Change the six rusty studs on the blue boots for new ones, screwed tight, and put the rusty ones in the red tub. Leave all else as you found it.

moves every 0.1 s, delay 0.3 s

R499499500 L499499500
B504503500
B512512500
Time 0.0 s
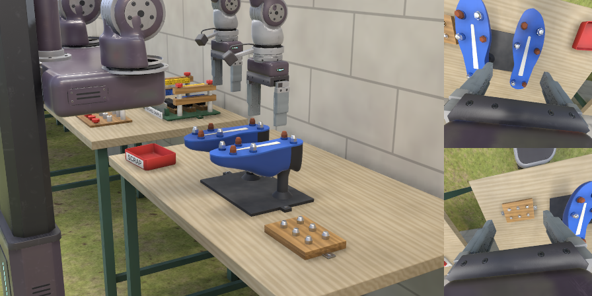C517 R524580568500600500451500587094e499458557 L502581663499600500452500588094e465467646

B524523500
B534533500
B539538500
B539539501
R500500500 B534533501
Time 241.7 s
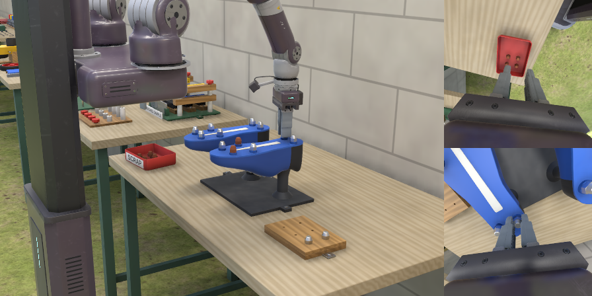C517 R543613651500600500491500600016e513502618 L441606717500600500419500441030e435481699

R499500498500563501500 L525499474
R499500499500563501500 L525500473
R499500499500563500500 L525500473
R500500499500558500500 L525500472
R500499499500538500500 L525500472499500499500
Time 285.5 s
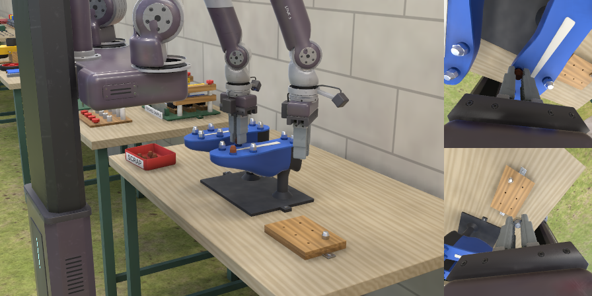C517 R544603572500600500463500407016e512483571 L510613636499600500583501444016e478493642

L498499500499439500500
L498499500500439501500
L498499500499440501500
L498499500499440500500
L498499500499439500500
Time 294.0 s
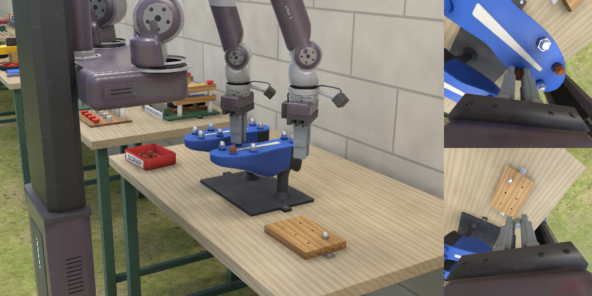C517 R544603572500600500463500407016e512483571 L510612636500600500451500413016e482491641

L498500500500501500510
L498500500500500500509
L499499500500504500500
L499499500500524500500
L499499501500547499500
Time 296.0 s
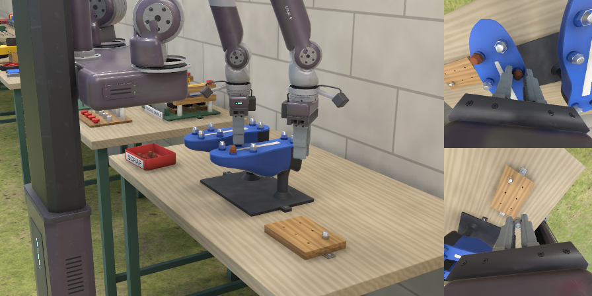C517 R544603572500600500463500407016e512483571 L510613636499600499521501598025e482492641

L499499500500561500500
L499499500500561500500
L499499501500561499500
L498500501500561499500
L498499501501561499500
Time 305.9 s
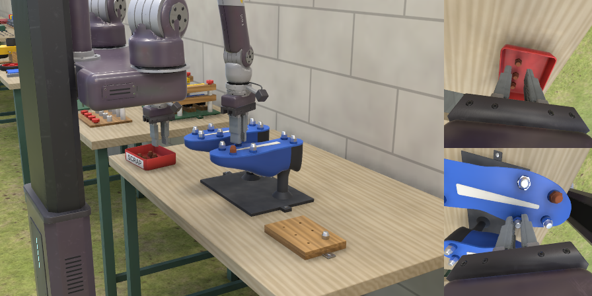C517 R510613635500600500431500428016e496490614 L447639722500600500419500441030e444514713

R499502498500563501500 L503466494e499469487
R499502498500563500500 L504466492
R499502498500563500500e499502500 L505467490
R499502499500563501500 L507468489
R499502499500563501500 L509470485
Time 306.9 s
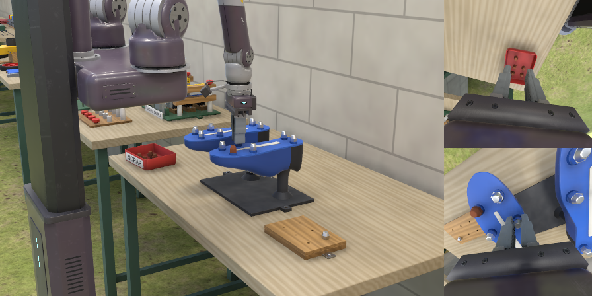C517 R510613635500600500487500599016e496490614 L453606713500600500419500441030e445482700

R499501499500563500500 L518498470
R499501499500563500500 L518500471
R499501500500563500500 L515501475
R499501500500559500500 L511500481
R499499500500538500500 L506500489
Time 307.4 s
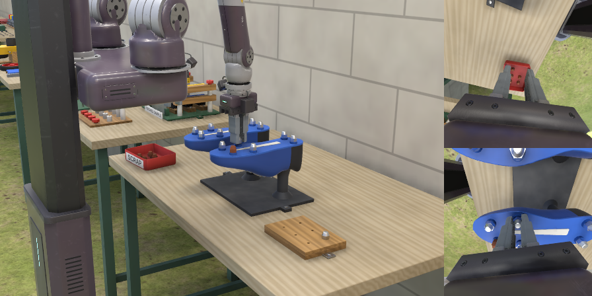C517 R510613635500600500583500555016e496490614 L462602699500600500419500441030e452476689

R499497499500516500500 L502500495
hold
hold
hold
hold
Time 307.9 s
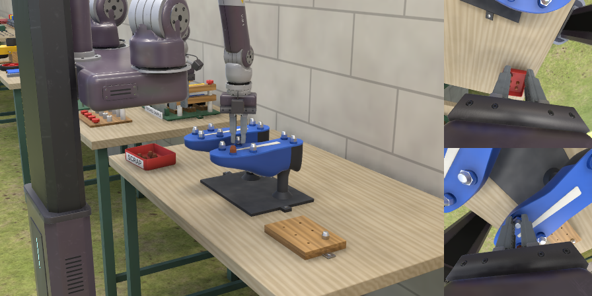C517 R510613635500600500600500490016e496490614 L466602693500600500419500441030e456476684

R499499499
hold
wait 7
Le504499504
hold
R499499499500500500510 L499499501
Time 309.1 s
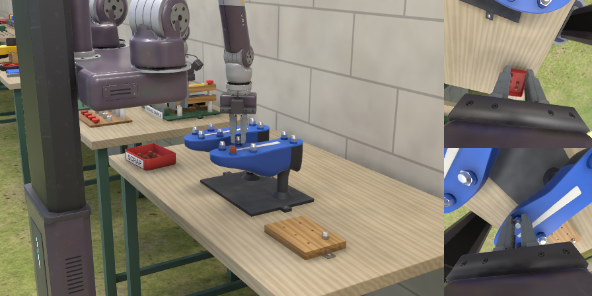C517 R510613635500600500600500490016e496490614 L466602693500600500419500441030e456476684

R499499499500500500509 L499499502499501499500
R499499499500494500500 L500498499497504497500
R500499499500473500500 L500499496497516496500e478506487
R499499499501452500500 L500499496499529497500e488504492
R500500499501442500500 L499499497500536499500e499501499
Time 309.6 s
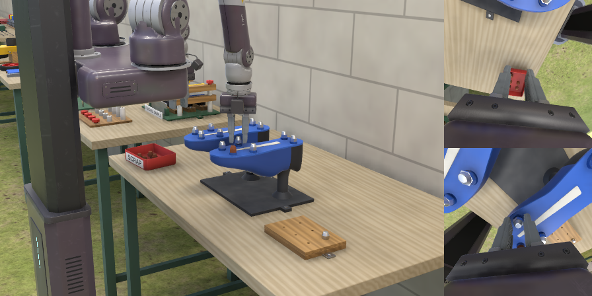C517 R510613635500600500600500491025e496490615 L466602693500600499419499442030e457476685

R501501499500440500500 L501499499501537499500e501500501
R500501499500439500500 L500500500501537499500e501500501
R499500499500439500500 L499500499501537499500e500501500
R499499499500439500500 L499499498501537499500e538492536
R499499498500439500500 L499499498502537499500e529492528
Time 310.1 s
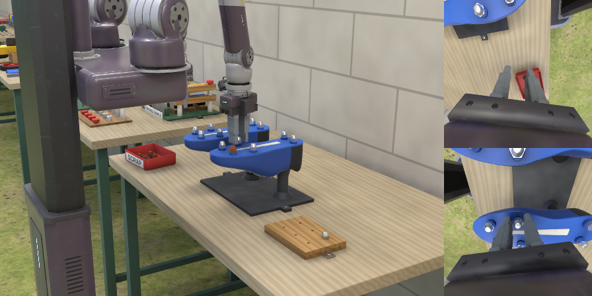C517 R510613635500600500570500571025e496490614 L466602692503600496400503492030e451477682

R500500499501440500500 L496505503504543500500e524499523
R500501498500443500500 L490506503505551502500e523501523
R500498500500457500500 L490498502504545502500
R499500499500471500500 L492502500503537502500
R498501498500479500500 L493505499502529501500
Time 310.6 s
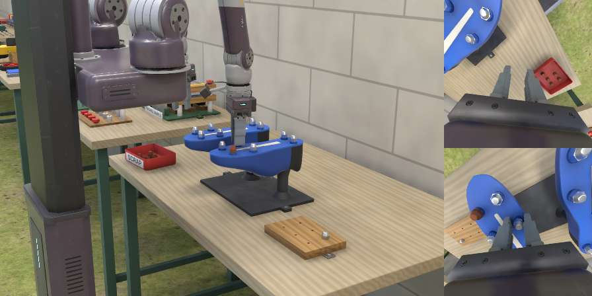C517 R510614635500600500469500595025e496491614 L469602692507600495409508540030e456476686

R499498499500480500500 L498500499501519500500
R499499499500480500500 L500499499501513500500
R500499499500477500500 L500499499501514500500
R500499499500463500500 L500499499501523499500
R500499499500448500500 L499499499501531498500
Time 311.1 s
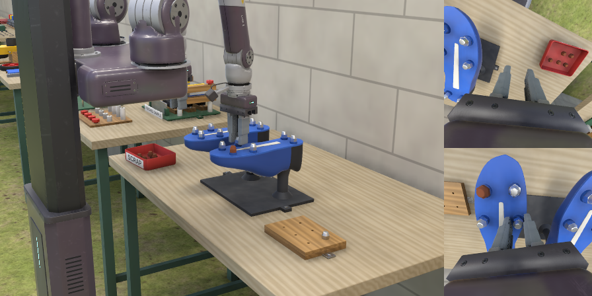C517 R510613635500600500427500568025e497490615 L467602692504600496437505577030e459475690

R499499499501441500500 L499499499501536498500
R499499499501440500500 L499499498501536499500
R500499499500439500500 L500499498501537499500
R500500499500439500500 L500499499502536499500
R500500499500439500500 L499499499502536499500
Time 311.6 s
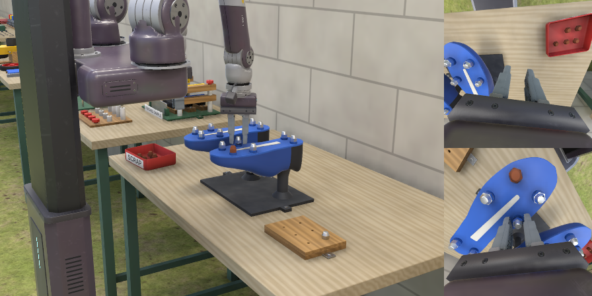C517 R510613635500600500400500495025e497490615 L466602692504600496482505598030e458475689

R500499499501439500500e497501496 L499499499501536499500
R499499499501439500500 L499499498501537499500
R499499499501439500500 L499500498501536498500
R500499499500439499500 L499499499501536498500
R500499499500445499475 L499499499501536499500
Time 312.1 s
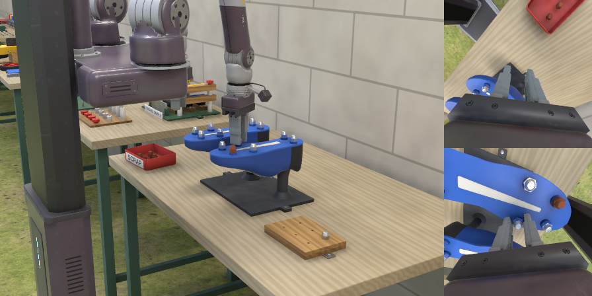C517 R510613635500600500459500409025e497490615 L466602692503600495546503589030e458475688

R499499499500466500500 L499499499501536499500
R499499499500493500500 L500499499502536499500
R499499499500525500500 L499499499503536500500
R499499499501549500500 L499499498504533502500
R499499499500561500500 L499499499503521502500
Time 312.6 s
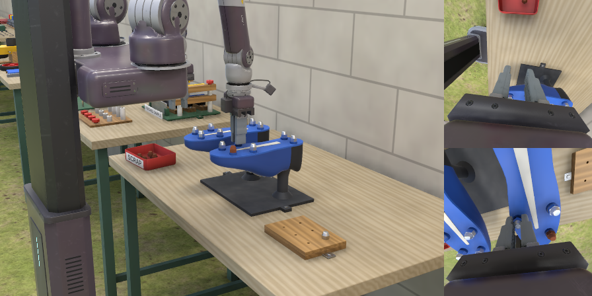C517 R510613635500600500541500409016e496490614 L466602692503600495591499542030e457476688

R499499499500563500500
R499499499500563500500
R499499499500563500500
R500499499500562500500
R500499499500562500500
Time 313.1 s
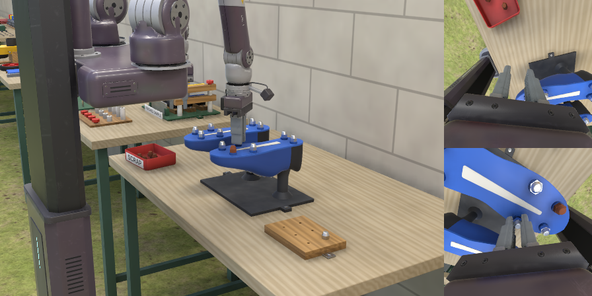C517 R510613635500600500443500418016e496490615 L466602692500600499600500504030e459475687

R500499499500562500500
R500499499500563500500
R500499499500563500500
R500499499500563500500
R500499499500563500500e498501496
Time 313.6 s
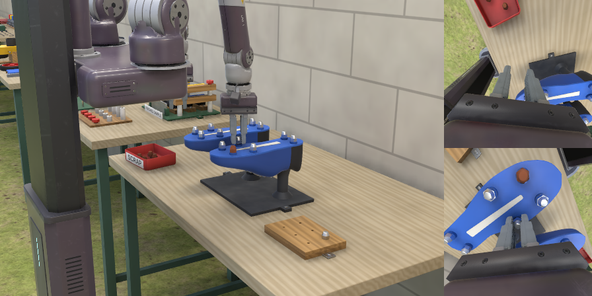C517 R510613635500600500400500504016e497490615 L466602692500600498600500505030e459475687

R500499499500562500500
R500499499500562500500
R500499499500562500500
R500499499500562500500
R500499499500563500500
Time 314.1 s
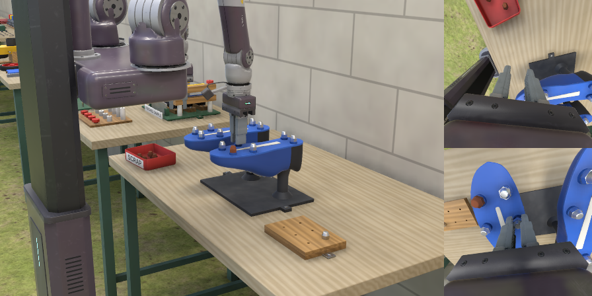C517 R510613635500600500461500592016e496490614 L466602692500600498600500505030e459475687

R500499499500563500500
R500499499500562500500
R500499499500563500500
R500499499500562500500
R500499499500563500500
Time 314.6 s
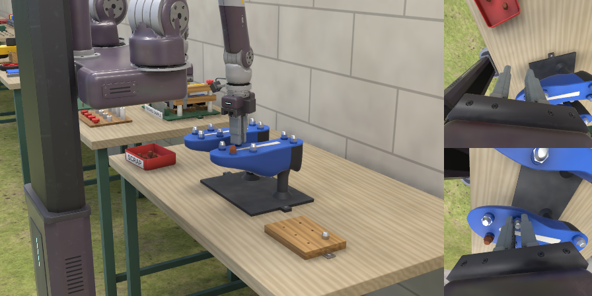C517 R510613635500600500566500575016e497490615 L466602692500600498600500505030e459475687

R500499499500557500500
R500499499500535500500
hold
R500499499500502500500
hold
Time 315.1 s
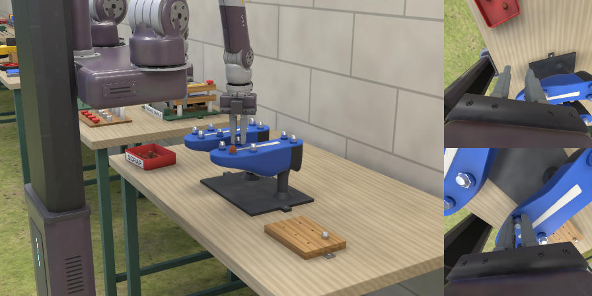C517 R510613636500600500598500480016e497490615 L466602692500600498600500505030e459475687

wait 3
L500499500
L499499501
L499499501
hold
hold
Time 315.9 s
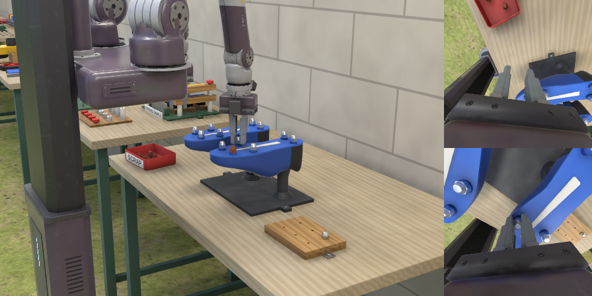C517 R510613636500600500597500476016e497490615 L466602692500600498600500505030e459475687

R500499499500500500510
R500499499500500500509
R499499498
hold
R499499498500499500500
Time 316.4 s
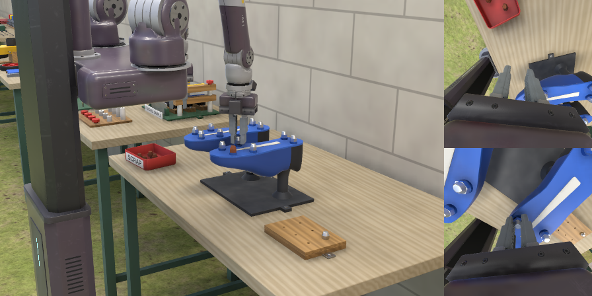C517 R510613636500600500597500476026e497490615 L466602693500600498600500505030e459475687

R499499499500482500500
R499499499500459500500
R499500499500444500500
R500500499501440500500
R500499499501440500500
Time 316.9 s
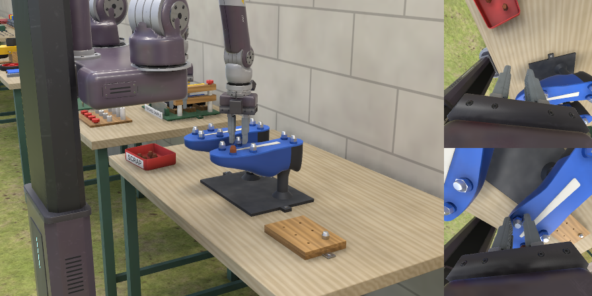C517 R510613635500600500599500485025e497490615 L466602693500600498600500505030e459475687

R500499499500439500500
R499499499500439500500
R499499499500439500500
R500499499500440500500
R500500499500439500500
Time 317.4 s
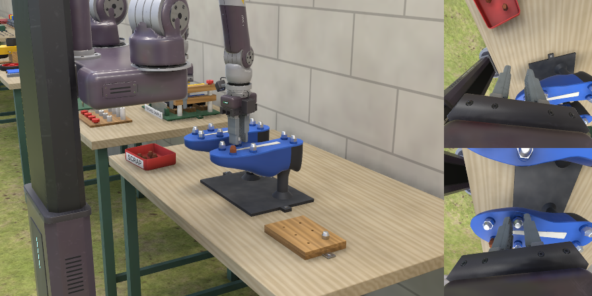C517 R510613635500600500563500578025e497490615 L466602693500600498600500505030e459475687

R500500499500439500500
R499499499501440500500
R499499499500439500500
R499499499500439500500
R499499499500439500500
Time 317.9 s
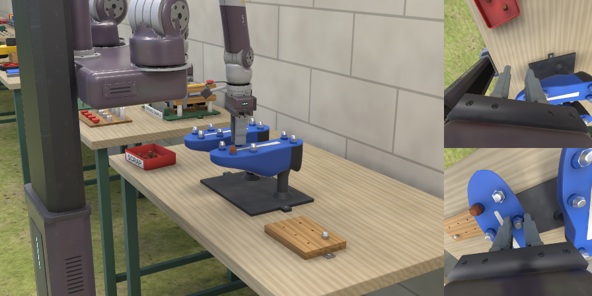C517 R510613635500600500460500592025e497490616 L466602693500600498600500505030e459475687

R500499499500440500500
R500500499500440500500
R499500498500439500500
R499499498500439500500
R499499499500439500500
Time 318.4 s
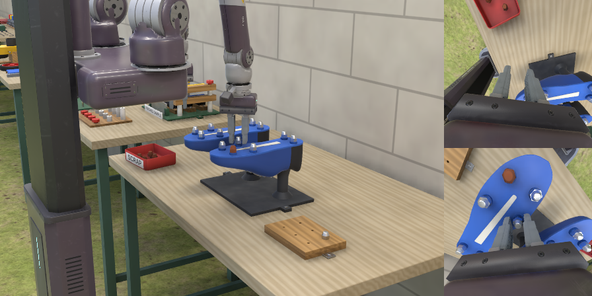C517 R510613636500600500400500507025e497490616 L466602693500600498600500505030e459475687

R500499499501439500500e499501498
R500499499501439500500
R500499499500440500500
R499499499500440500475
R499500499501457500500 L499500499
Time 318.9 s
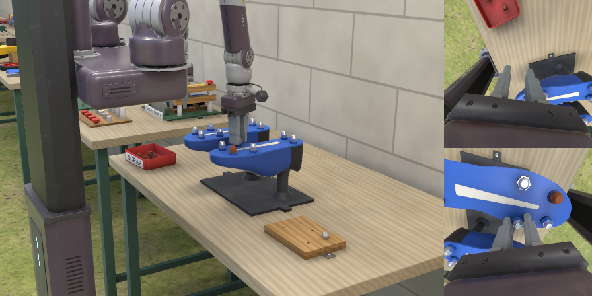C517 R510613635500600500448500414025e497490616 L466602693500600498600500505030e459475687

R499500499501480500500
hold
R500500499500501500500
R500500499500518500500
R500500499500541500500
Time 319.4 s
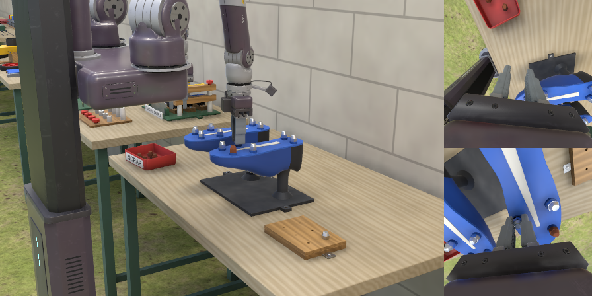C517 R510613635500600500528500404016e497490615 L466602693500600498600500505030e459475687

R500500499500556500500
R500500499500561500500
R500499499499561500500e499501499
R500499499499561500500
R500499499500561500500
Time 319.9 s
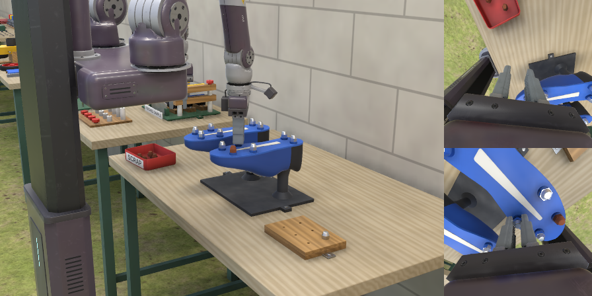C517 R510613635500600500480500402016e497490616 L466602693500600498600500505030e459475687

R500499499500561500500
R500499499500560500500
R500499499500560500500
R500499499500561500500
R500499499500561500500
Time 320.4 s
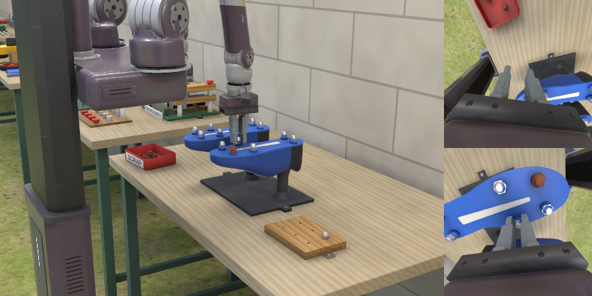C517 R510613635500600500404500473016e497490615 L466602693500600498600500505030e459475687

R500499499500561500500
R500499499500561500500
R500499499500561500500
R500499499500561500500
R500499499500561500500
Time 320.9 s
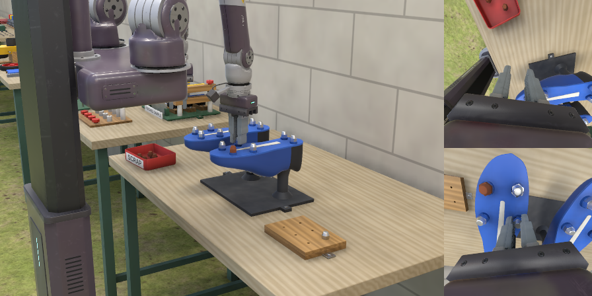C517 R510613635500600500432500573016e498490616 L466602693500600498600500505030e459475687

R500499499500561500500
R500499499500561500500
R500499499500561500500
R500499499500560500500
R500499499500561500500
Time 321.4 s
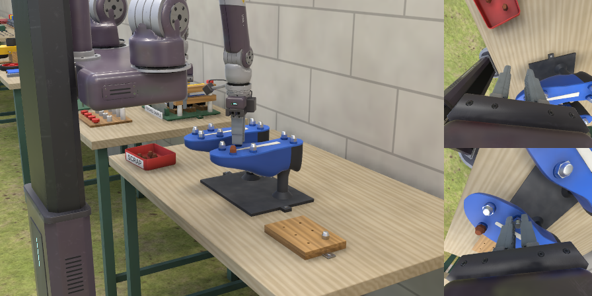C517 R510613636500600500533500594016e498489617 L466602693500600498600500505030e459475687

R500499499500561500500
R500499499500560500500
R500499499500544500500
R500499499500520500500
R500499499500505500500
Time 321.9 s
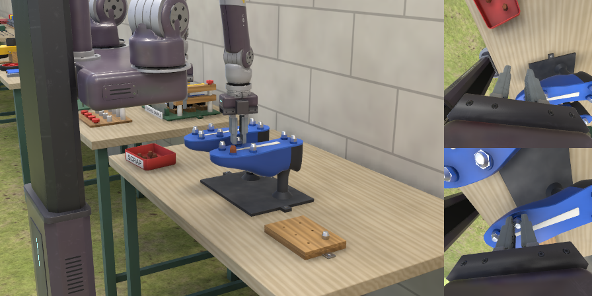C517 R510613636500600500599500514016e498489617 L466602693500600498600500505030e459475687

hold
R500499499500500500510
R500499499500499500509
R499499498
R499499498500482500500
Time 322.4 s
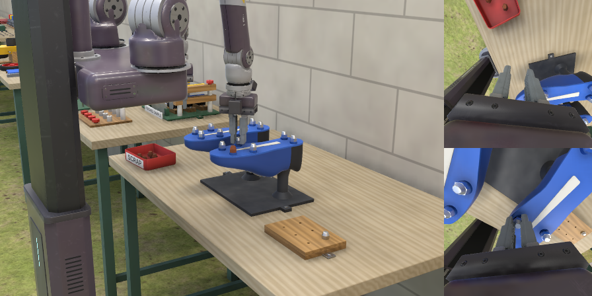C517 R510613636500600500597500474016e498489617 L466602693500600498600500505030e459475687

R499499498500459500500
R499499499500444500500
R499500499500440500500
R499500499500439500500
R499499499500439500500
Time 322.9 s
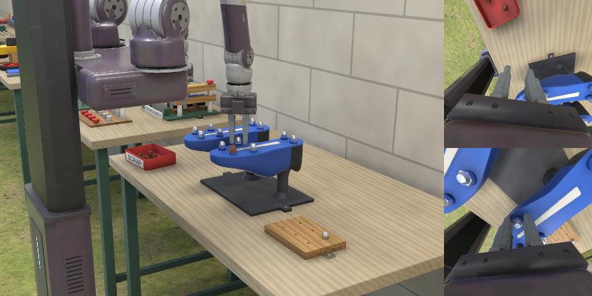C517 R510613635500600500599500511025e498489617 L466602693500600498600500505030e459475687

R500499499500439501500
R500499499500439501500
R500500499501440500500
R499499499501439500500
R499499498500439500500
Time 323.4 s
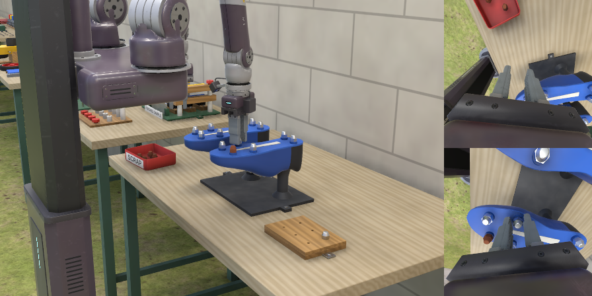C517 R510613636500600500545500589025e498489617 L466602693500600498600500505030e459475687

R499499498500439500500
R499500499500440500500
R500500499500439500500
R500499499500439500500
R500499499500439500500
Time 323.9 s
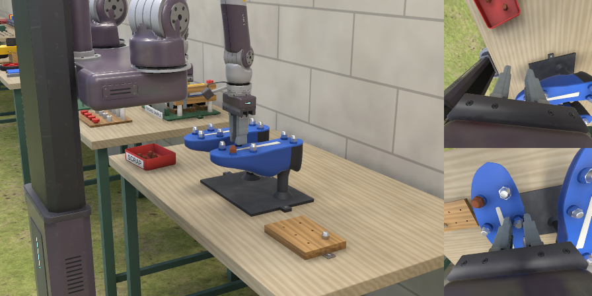C517 R510613635500600500434500575025e498489617 L466602693500600498600500505030e459475687

R499499499500439500500
R499499499501439500500
R499499499501439500500
R500500499500440500500
R500500499500440499500
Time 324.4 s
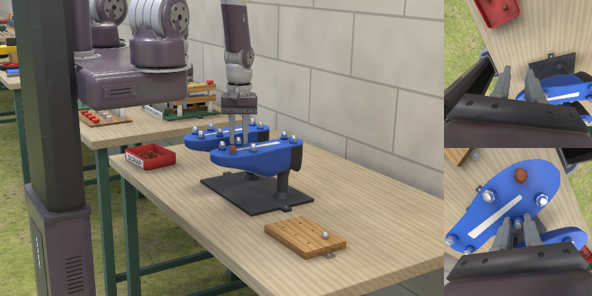C517 R510613635500600500401500486025e498489617 L466602693500600498600500505030e459475687

R500499499501440500500
R499499499501439500500
R499499499500439500475
R499499499500457499500
R499499499500480500500
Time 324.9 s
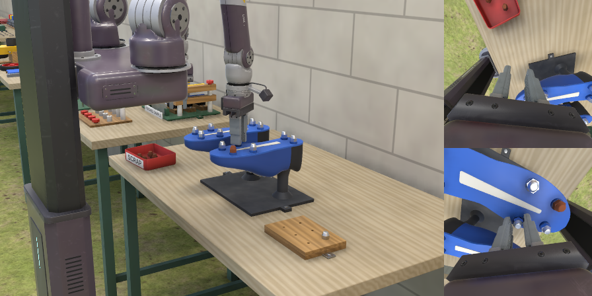C517 R510613635500600500466500406025e498489617 L466602693500600498600500505030e459475687

hold
R500499499500501500500
R500499499500518500500
R500499499500541500500
R500499499500556500500
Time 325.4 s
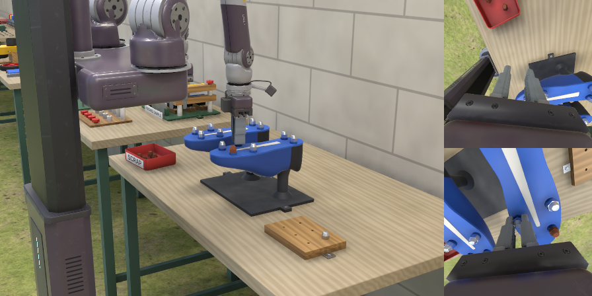C517 R510613635500600500527500404016e498489617 L466602693500600498600500505030e459475687

R500499499500560500500
R500499499500561500500
R500499499500561500500
R500499499500561500500
R500499499500561500500
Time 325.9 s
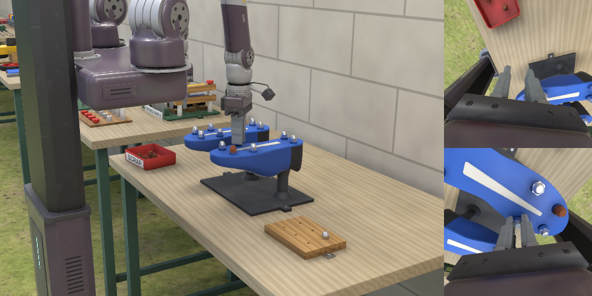C517 R510613635500600500458500409016e499489617 L466602693500600498600500505030e459475687

R500499499500561500500
R500499499499560500500
R500499499499560500500
R500499499500561500500
R500499499500561500500
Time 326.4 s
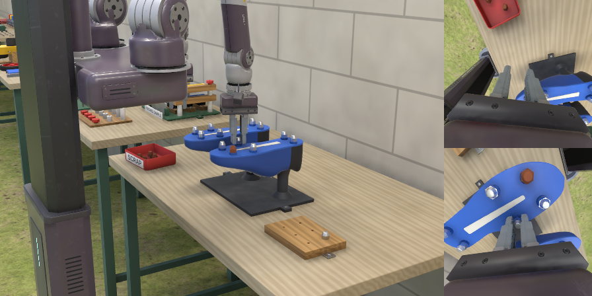C517 R510613635500600500400500495016e499489618 L466602693500600498600500505030e459475687

R500499499500561500500
R500499499500560500500
R500499499500560500500
R500499499500561500500
R500499499500561500500
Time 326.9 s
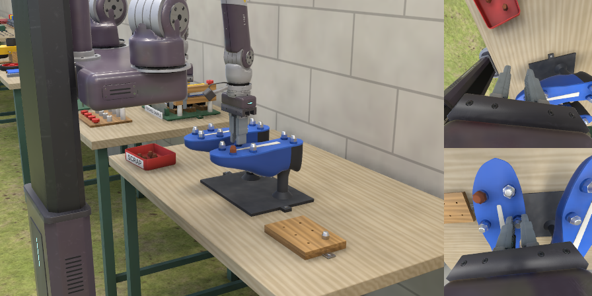C517 R510613635500600500450500587016e499489619 L466602693500600498600500505030e459475687

R500499499500561500500
R500499499500561500500
R500499499500561500500
R500499499499560500500
R500499499499560500500
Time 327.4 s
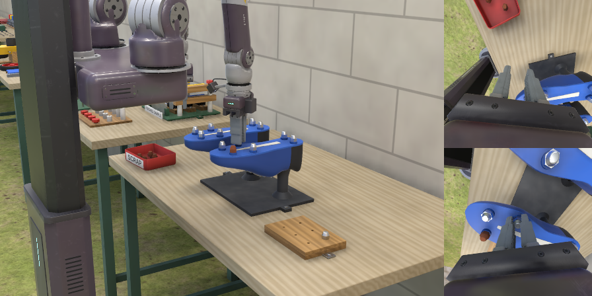C517 R510613636500600500553500585016e500488619 L466602693500600498600500505030e459475687

R500499499500560500500
R500499499500544500500
R500499499500520500500
hold
hold
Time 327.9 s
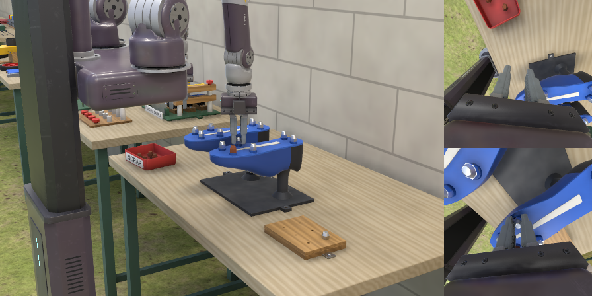C517 R510614636500600500600500492016e500488620 L466602693500600498600500505030e459475687

R500499499500500500510
R500499499500500500509
R499499498
hold
R499499499500492500500
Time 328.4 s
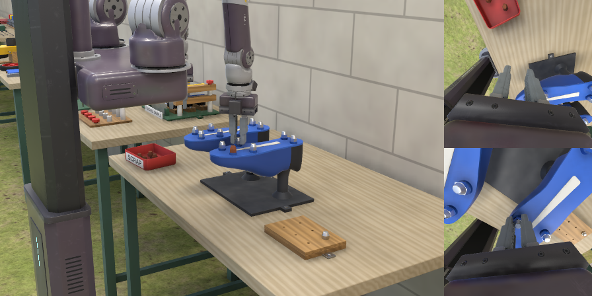C517 R510613636500600500597500474026e501488620 L466602693500600498600500505030e459475687

R499499499501471501500
R499499499502450501500
R500499499502441501500
R499500498501439500500
R499499499501439499500
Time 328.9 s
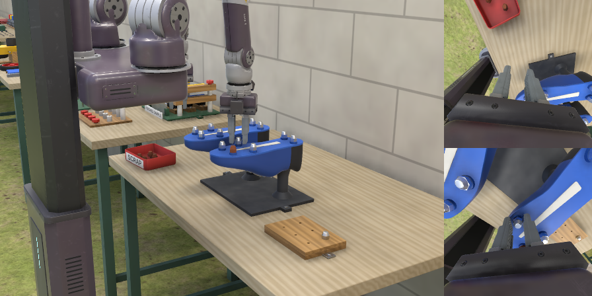C517 R510613636499600501600501501025e500488619 L466602693500600498600500505030e459475687

R499499499502439499500
R500499499502439500500
R500500498501440499500
R500499499501439499500
R499499499501439499500
